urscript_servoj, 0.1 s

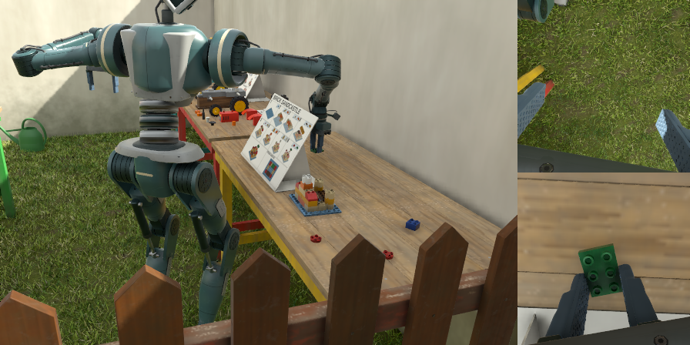R joints 80 61 -111 82 -90 58 55, 459 -413 63, 1 1 -100, -56 -83 -1, 31. L joints 108 120 -95 139 92 -104 19, 199 432 283, 0 0 -100, -1 100 0, 110. Torso joints 407. Base. Camera -1258 -817 653, 87 33 -37, 36 -93 2
servoj([1.3896, 1.0680, -1.9458, 1.4256, -1.5767, 1.0202, 0.9672]) # right
rq_move(183) # right
servoj([1.8927, 2.1003, -1.6583, 2.4199, 1.6064, -1.8216, 0.3385]) # left
rq_move(0) # left
set_torso([0.407])
set_base([0.000, 0.000, 0.0000])

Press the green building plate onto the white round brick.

servoj([1.3902, 1.0676, -1.9452, 1.4263, -1.5754, 1.0227, 0.9669]) # right
rq_move(254) # right
